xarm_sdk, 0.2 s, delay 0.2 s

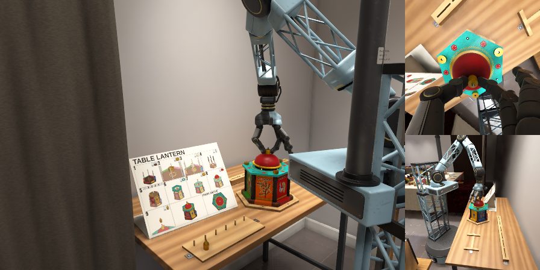R 565 89 1037, -1 -2 -100, -28 -96 2, 16, tips 0 -20 174, 30 95 176, 0 19 178, -30 94 176. Base. Camera -551 699 1377, 94 -26 -21, -27 -96 -2
arm.set_servo_cartesian([564.6, 88.6, 1037.0, 178.9, 0.3, -16.3])
arm.set_gripper_position(87)
arm.move_thumb(0.0, -19.8, 174.2)
arm.move_index(30.3, 94.8, 176.2)
arm.move_middle(0.0, 19.1, 177.6)
arm.move_ring(-30.3, 93.9, 176.0)
base.move(0.0, 0.0, 0.0)

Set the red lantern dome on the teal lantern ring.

arm.set_servo_cartesian([564.2, 86.5, 1036.3, 179.0, 0.3, -16.3])
arm.set_gripper_position(3)
arm.move_thumb(0.0, -7.0, 169.1)
arm.move_index(30.3, 94.5, 176.3)
arm.move_middle(0.0, -2.5, 168.5)
arm.move_ring(-30.3, 94.0, 176.0)
base.move(0.1, 0.0, 0.0)
